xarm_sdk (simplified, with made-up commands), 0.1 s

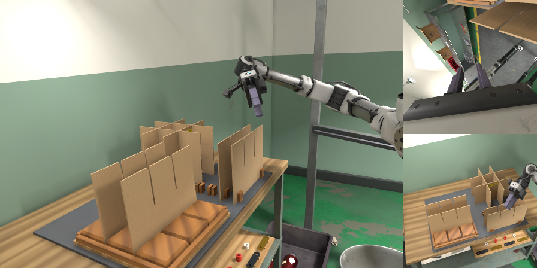R 643 104 289, -59 64 -49, 11 -54 -83, 30. Base. Camera 204 884 458, 63 -73 -26, -77 -64 -4
arm.set_servo_cartesian([642.6, 104.1, 289.4, -120.7, 14.3, 34.1])
arm.set_gripper_position(230)
base.move(0.0, 0.0, 0.0)

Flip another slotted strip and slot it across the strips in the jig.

arm.set_servo_cartesian([640.6, 76.7, 292.5, -116.8, 22.5, 29.3])
base.move(0.3, -0.1, 0.0)
